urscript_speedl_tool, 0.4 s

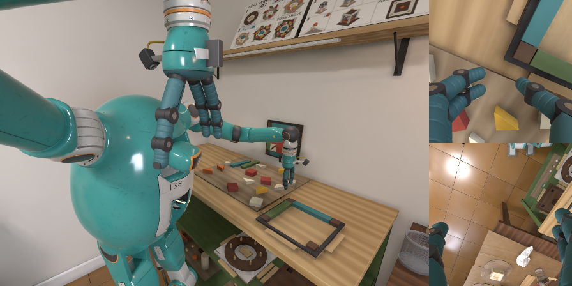R -34 82 293, 0 100 0, 39 0 92, 126, tips 0 -75 146, 12 74 147, -12 74 147. L 337 448 851, 5 100 3, -50 5 -86, 36, tips 0 27 145, 12 -26 147, -12 -26 146. Base. Camera 534, 0 28 96, 100 0 0

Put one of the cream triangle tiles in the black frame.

speedl(in_tool([0.000, 0.000, 0.000, 0.00, 0.00, 0.00]), a=5) # right
rq_move(0) # right
set_thumb([0.000, 0.000, 0.000]) # right
set_index([0.000, 0.000, 0.000]) # right
set_middle([0.000, 0.000, 0.000]) # right
speedl(in_tool([-0.250, -0.149, -0.005, -0.13, -0.08, -0.64]), a=5) # left
rq_move(181) # left
set_thumb([0.000, 0.000, 0.000]) # left
set_index([0.000, 0.000, 0.000]) # left
set_middle([0.000, 0.000, 0.000]) # left
set_base([0.000, 0.000, 0.000])
